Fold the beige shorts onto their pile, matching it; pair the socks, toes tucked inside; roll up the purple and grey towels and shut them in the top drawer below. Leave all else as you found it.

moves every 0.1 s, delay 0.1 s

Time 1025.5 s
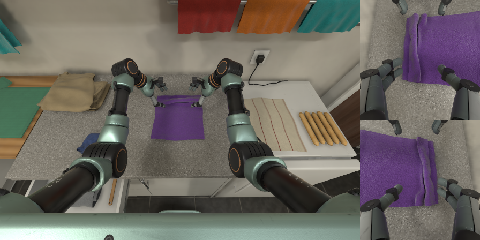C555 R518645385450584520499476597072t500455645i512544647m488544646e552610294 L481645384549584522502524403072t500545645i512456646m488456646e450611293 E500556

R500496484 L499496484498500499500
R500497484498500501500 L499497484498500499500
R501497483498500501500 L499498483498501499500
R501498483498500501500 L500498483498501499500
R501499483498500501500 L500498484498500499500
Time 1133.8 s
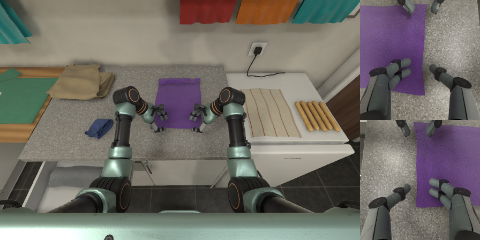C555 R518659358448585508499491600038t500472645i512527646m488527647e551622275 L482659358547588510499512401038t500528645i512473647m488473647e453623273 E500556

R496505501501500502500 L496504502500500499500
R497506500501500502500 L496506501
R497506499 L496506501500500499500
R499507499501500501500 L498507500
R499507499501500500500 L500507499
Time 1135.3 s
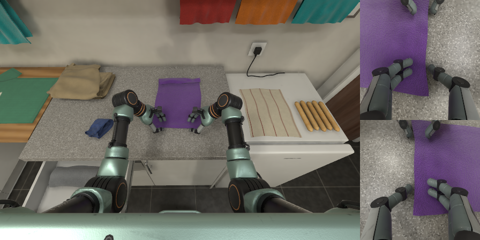C555 R516664360445583511500486599029t500476645i512522646m488523646e551623274 L480664360549586512500514401029t500524645i512479646m488477646e451623274 E500556

R500502503503500500500t500504500i500495500 L500501503503500500500i500505500
R501502503503500501500t500504500i500495500m500496500 L500502502503500500500t500496500i500505500m500504500
R501502503504500501500t500504500i500495500m500495500 L500502503504500500500i500505500m500505500
R500502503505500500500t500504500i500495500 L500502503505500501500t500497501i500505500
R500502502505500500500t500504500i500495500m500496500 L500501502505500501500t500497501i500505500m500504500
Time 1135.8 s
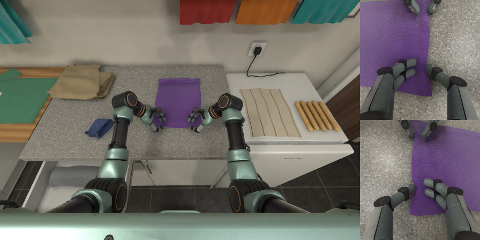C555 R516664362444581516499480598016t500482645i512514647m488516646e552624273 L480664362549586517499520402016t500519645i512486647m488484646e451623273 E500556

R500501502t500504501i500495500m500496501 L500501502504500500500t500497501i500505500m500504500
R500501503t500503501i500495500 L500502503t500496500i500505500m500504500
R500501503t500504500i500495500m500496500 L500502503501500500500t500495500i500505500m500504500
Rt500505500i500495500m500496500 Lt500496500i500505500m500504500
Rt500505500i500495500m500496501 Lt500496501i500505500m500504501
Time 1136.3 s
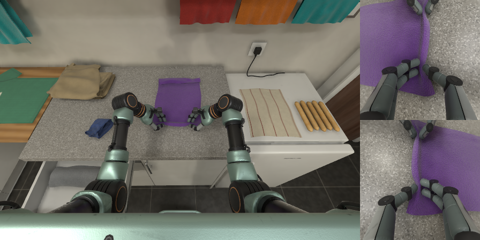C555 R516664363444581519500477597003t500488645i512507647m488510646e552624273 L480665363549585521499524403004t500512645i512493647m488490646e451624272 E500556

Rt500505500i500495500 Lt500496501i500505500
Rt500506500i500494500m500496501 Lt500495500i500506500m500504500
Rt500505499i500494499m500499500 Lt500493499m500506500
R500502499t500509496i500493497m500494498 L500501499t500492499
R500499499t500516492i500488494m500488495 L500498499t500493497i500507497m500505498
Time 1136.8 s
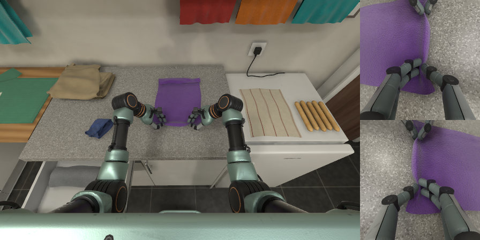C555 R516664363444581519500477597000t500490647i512505648m488509647e552624273 L480664364549585521499525403000t500510647i512495649m488492648e451624272 E500556

R500495500t500520490i500484492m500484494 L500495499t500486493i500513494m500510495
R500489499500500500500 L500489499500500500500t500480490i500517492m500515493
R500484498501500501500i500490495 L500484498501500499500t500481490i500514493m500515493
R500483496502499502500 L500482496503500498500
R500483494503498502500 L500483493503500498500
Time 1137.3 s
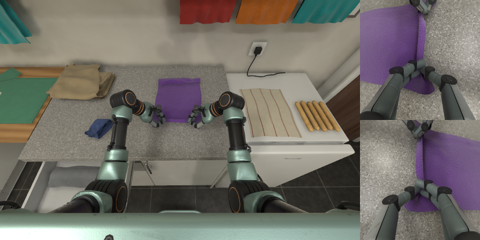C555 R516659362443580520499476597000t500492646i512498645m488507647e552624272 L480659362550584522500526403000t500506646i512503645m488493647e451624271 E500556

R500484492503498502500 L500484492503500498500
R501484492503499502500 L501484493503500498500
R501485492502499502500 L501485493502500498500
R500485492502499502500 L501485492502500498500
R500484493502499502500 L500485492502500498500
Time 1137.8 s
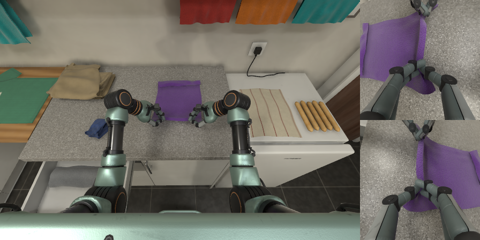C555 R516651359440577522498471596000t500492646i512498645m488507647e552625268 L480651359552581526501530405000t500506646i512503645m488493647e451625267 E500556

R500484492502499502500 L500485492502500498500
R500485492503499502500 L500484492503501498500
R500485492504499502500 L500484492504501498500
R500484493505499502500 L500484493504501498500
R500484493504500502500 L500484493504500498500
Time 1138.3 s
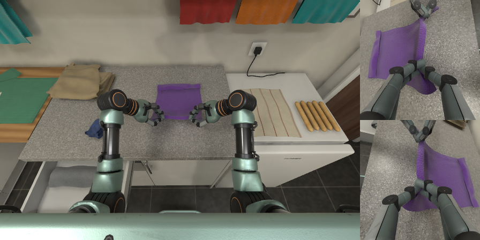C555 R516643356437573526498465594000t500493646i512498645m488507647e553626265 L480643356555578530501536407000t500506646i512503645m488493647e450626264 E500556

R500484492504500502500 L499484493504500499500
R500484492504499502500 L499484493503501499500
R500484493504499502500 L500484493503501499500
R500485493503499501500 L500485494504501498500
R500484493503499501500 L501485494504501498500
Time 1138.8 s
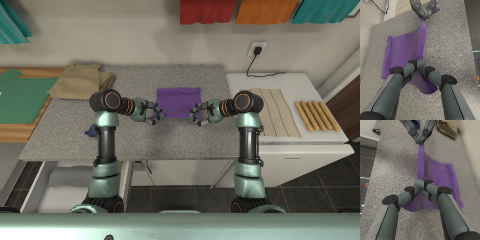C555 R516635352435570530498459591000t500493646i512498645m488507647e553627262 L480635353557574535501542409000t500506646i512503645m488493647e449627262 E500556

R500484493504499502500 L500485493504501499500
R500484493504500502500 L500484493504500499500
R501484493504500501500 L500483493504500498500
R500485493504499501500 L500484493503501498500
R500485493504499501500 L500485493504501499500
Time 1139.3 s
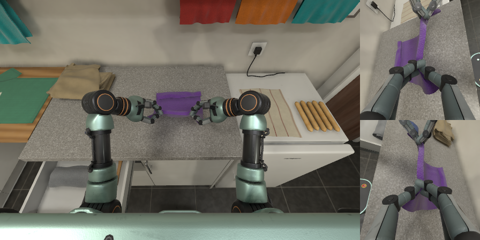C555 R516627349433566534498453588000t500493646i512498645m488507647e553627260 L480627350560570539501548412000t500506646i512503645m488493647e448628260 E500556

R500484493504499501500 L500485494504501499500
R500483493504499502500 L500484494504501498500
R500484494504499502500 L500483493504501498500
R500485494504500501500 L500484493504501498500
R500484493505500501500 L500484493505501498500
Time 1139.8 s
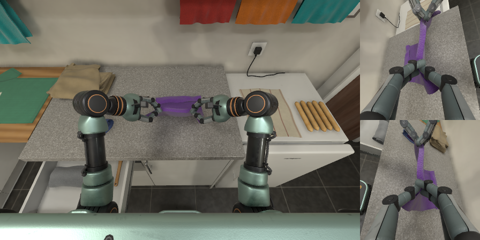C555 R516619347431562538499446584000t500493646i512498645m488507647e553628259 L480619347562565543501554416000t500506646i512503645m488493647e445628258 E500556

R500484493505499501500 L500484494505502498500
R500484493505499501500 L500484493505502499500
R501484494504499501500 L500484494504501499500
R501487495504499501500 L501488495503501499500
R500491496 L501491496503501499500
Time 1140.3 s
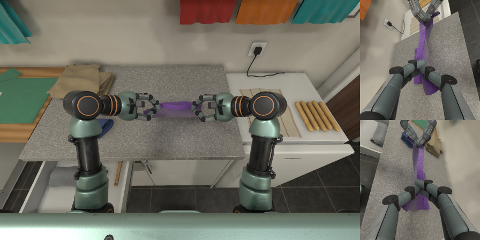C555 R517611344429557542498440580000t500493646i512498645m488507647e554628258 L480611345564561547501560420000t500506646i512503645m488493647e443628258 E500556

R500496497 L500495497
hold
R500499499501500500500
hold
hold
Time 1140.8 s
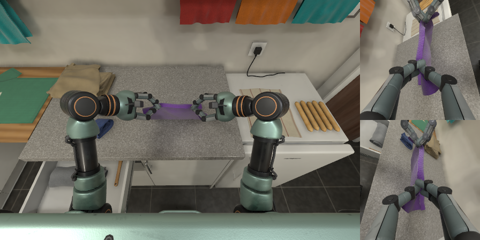C555 R517610344429556543498438579000t500493646i512498645m488507647e554628258 L480610345565560547501562421000t500506646i512503645m488493647e442628258 E500556

hold
R500499499
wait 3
B504500500
B516502501
B531504502
B541505503
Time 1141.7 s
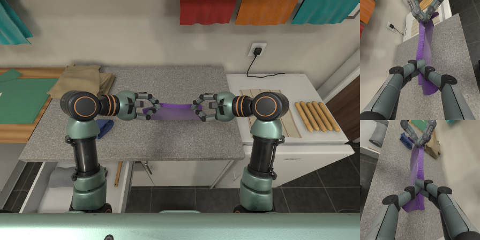C554 R516610345429556543499438578000t500493646i512498645m488507647e553628263 L480610346565559548501562422000t500506646i512503645m488493647e441628262 E500556

B543505503
B534504502
B518502501
hold
hold
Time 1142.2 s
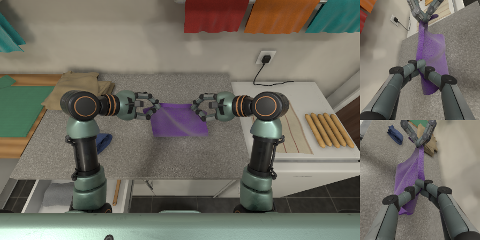C555 R517611342429557542498439579000t500493646i512498645m488507647e554628253 L480611343565560546501561421000t500506646i512503645m488493647e442628252 E500556

hold
hold
hold
hold
hold
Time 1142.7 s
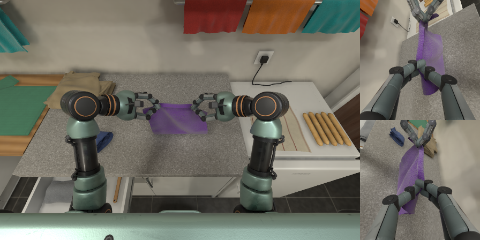C555 R517610344429556542498439579000t500493646i512498645m488507647e554628258 L480611345565560547501562421000t500506646i512503645m488493647e442628258 E500556

hold
hold
hold
hold
hold
